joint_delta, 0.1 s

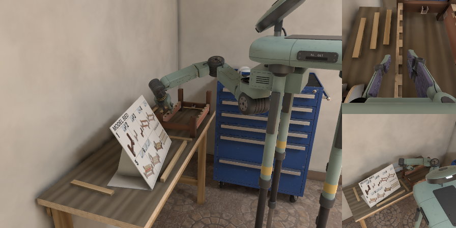R joints 40 109 -102 102 -104 104 133, 769 -79 100, 16 -64 -75, -97 -25 0, 40. Torso joints 619. Base. Camera -106 1187 660, 52 -77 -36, -83 -55 -2

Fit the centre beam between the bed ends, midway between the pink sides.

R520523522550493484464500
